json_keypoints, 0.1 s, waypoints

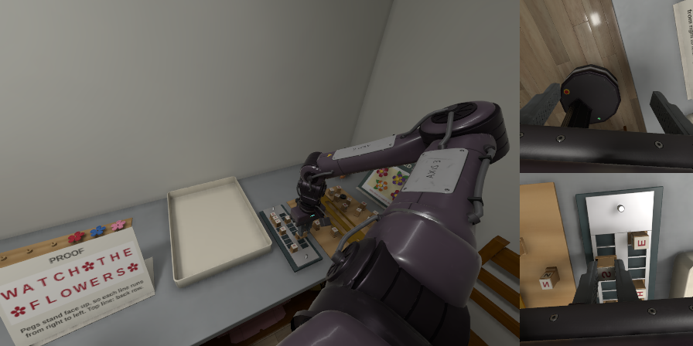R 296 -520 82, 0 0 -100, 41 91 0, 19. L 444 267 292, 0 0 -100, 67 -75 0, 110. Base. Camera 112 -68 666, 54 -61 -58, -75 -66 0
{"right": {"points": [295.7, -519.9, 201.9, 287.6, -537.7, 82.0, 303.7, -502.4, 81.9]}, "left": {"points": [444.3, 266.9, 412.3, 487.2, 218.5, 292.1, 400.7, 315.5, 292.5]}, "base": [0.0, 0.0, 0.000]}

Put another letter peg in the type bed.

{"right": {"points": [296.1, -520.2, 200.5, 291.8, -529.2, 80.5, 300.0, -511.0, 80.5]}, "left": {"points": [444.4, 267.1, 412.7, 486.7, 218.1, 292.6, 400.9, 315.8, 292.9]}}
